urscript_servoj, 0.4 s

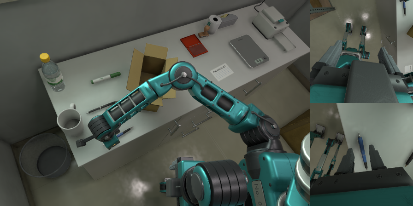R joints 101 33 -123 75 -73 77 -1, 517 -255 33, -13 -11 -99, 60 -80 1, 38. L joints 127 5 -85 82 -54 102 -97, 344 -48 355, 0 0 -100, 0 -100 0, 94. Torso joints 139. Camera 489 -23 851, -17 -44 -88, -98 0 18
servoj([1.7678, 0.5706, -2.1527, 1.3024, -1.2721, 1.3412, -0.0154]) # right
rq_move(151) # right
servoj([2.2223, 0.0909, -1.4865, 1.4378, -0.9345, 1.7718, -1.6981]) # left
rq_move(0) # left
set_torso([0.139])

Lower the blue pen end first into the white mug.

servoj([1.7477, 0.5616, -2.1639, 1.2835, -1.2728, 1.3192, -0.0247]) # right
servoj([2.2217, 0.0912, -1.4869, 1.4393, -0.9350, 1.7707, -1.6974]) # left
